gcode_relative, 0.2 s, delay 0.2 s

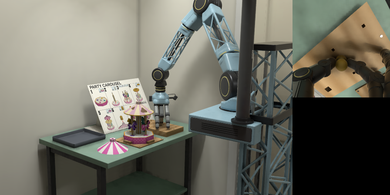R 607 -148 54, 0 0 -100, -71 70 0, 21, tips 0 -23 175, 30 97 175, 0 22 178, -30 95 177. Camera -665 1568 618, 61 -76 -19, -78 -63 1

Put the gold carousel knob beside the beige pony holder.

G91 G1 X0.1 Y-0.1 Z1.0 A0.0 B0.0 C0.0 S26.7
M100 (thumb) 0.0 -3.0 0.0
M100 (middle) 0.0 2.8 0.5
